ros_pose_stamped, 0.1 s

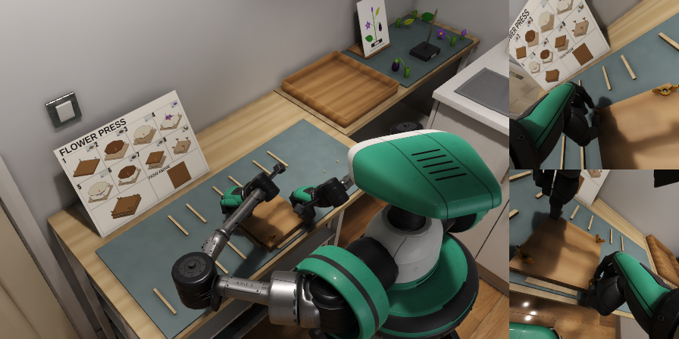R 373 -66 49, 1 2 -100, 98 -19 0, 7, tips 18 31 106, 18 63 108, 6 43 74, -10 40 66, -21 39 59. L 504 69 59, 0 -1 -100, -98 -20 0, 7, tips 18 -31 106, 18 -63 108, 6 -43 74, -10 -40 66, -21 -39 59. Base. Camera -199 653 1173, 51 -48 -71, -68 -73 0
right_pose: {position: {x: 0.3730, y: -0.0656, z: 0.0485}, orientation: {x: -0.773, y: -0.635, z: -0.008, w: 0.006}}
right_gripper: {position: 0.0074}
right_thumb: {thumb_x: 0.0180, thumb_y: 0.0309, thumb_z: 0.1065}
right_index: {index_x: 0.0178, index_y: 0.0633, index_z: 0.1076}
right_middle: {middle_x: 0.0065, middle_y: 0.0434, middle_z: 0.0740}
right_ring: {ring_x: -0.0098, ring_y: 0.0400, ring_z: 0.0660}
right_little: {little_x: -0.0214, little_y: 0.0391, little_z: 0.0594}
left_pose: {position: {x: 0.5041, y: 0.0695, z: 0.0591}, orientation: {x: 0.776, y: -0.631, z: 0.001, w: 0.003}}
left_gripper: {position: 0.0067}
left_thumb: {thumb_x: 0.0175, thumb_y: -0.0314, thumb_z: 0.1064}
left_index: {index_x: 0.0177, index_y: -0.0629, index_z: 0.1078}
left_middle: {middle_x: 0.0062, middle_y: -0.0433, middle_z: 0.0742}
left_ring: {ring_x: -0.0098, ring_y: -0.0400, ring_z: 0.0658}
left_little: {little_x: -0.0210, little_y: -0.0394, little_z: 0.0593}
base: {forward: 0.0000, left: 0.0000, turn_left: 0.000}

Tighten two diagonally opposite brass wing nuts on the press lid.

right_pose: {position: {x: 0.3720, y: -0.0657, z: 0.0484}, orientation: {x: -0.831, y: -0.557, z: -0.004, w: 0.004}}
right_gripper: {position: 0.0064}
right_thumb: {thumb_x: 0.0174, thumb_y: 0.0311, thumb_z: 0.1064}
right_index: {index_x: 0.0174, index_y: 0.0623, index_z: 0.1082}
right_middle: {middle_x: 0.0065, middle_y: 0.0434, middle_z: 0.0741}
right_ring: {ring_x: -0.0098, ring_y: 0.0401, ring_z: 0.0659}
right_little: {little_x: -0.0211, little_y: 0.0391, little_z: 0.0593}
left_pose: {position: {x: 0.5038, y: 0.0688, z: 0.0521}, orientation: {x: 0.836, y: -0.548, z: -0.003, w: -0.001}}
left_gripper: {position: 0.0071}
left_thumb: {thumb_x: 0.0172, thumb_y: -0.0314, thumb_z: 0.1065}
left_index: {index_x: 0.0175, index_y: -0.0631, index_z: 0.1079}
left_middle: {middle_x: 0.0058, middle_y: -0.0431, middle_z: 0.0736}
left_ring: {ring_x: -0.0103, ring_y: -0.0400, ring_z: 0.0650}
left_little: {little_x: -0.0213, little_y: -0.0389, little_z: 0.0589}
base: {forward: -0.0001, left: 0.0000, turn_left: 0.000}
